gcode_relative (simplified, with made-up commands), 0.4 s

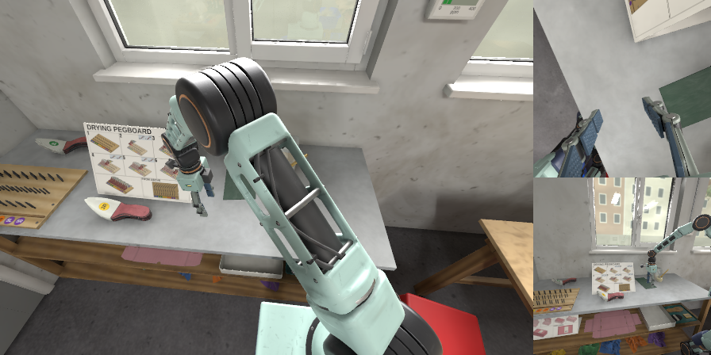R 417 399 121, 1 -4 -100, 100 -3 1, 74. Base. Head 6 49. Camera -2 142 760, 66 7 -75, 10 -99 0

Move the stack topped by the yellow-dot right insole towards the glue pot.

M100 (base) 0.0 32.0 0.0
